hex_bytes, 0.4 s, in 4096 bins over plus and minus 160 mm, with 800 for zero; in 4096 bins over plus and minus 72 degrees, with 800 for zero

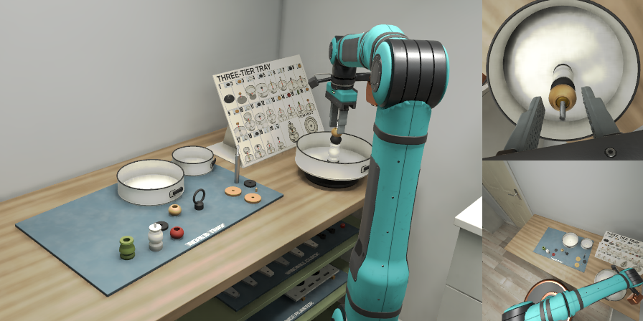R 306 582 1465, 0 100 0, -26 0 97, 45. Camera 1497, 2 43 90, 100 -4 0

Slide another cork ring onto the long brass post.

95F7735C780080080097A
